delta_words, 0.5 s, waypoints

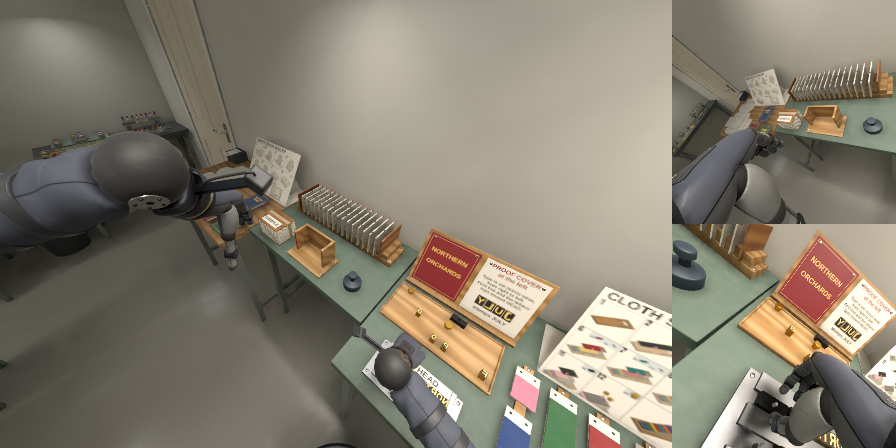R 176 709 245, 0 100 1, 69 0 72, 14, tips 15 26 124, 15 67 126, 7 43 74, -10 40 66, -21 39 59. L -182 297 307, 0 100 0, 10 0 -100, 96, tips 15 12 123, 21 -106 124, 4 -106 125, -13 -107 122, -28 -104 102. Base. Camera 1617, 0 65 76, 100 0 0

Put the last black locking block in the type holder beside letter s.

R right 173 up 12 away 88 cw 1 open 1t500500500i500500500m500500500r500500499l499500500 L right 0
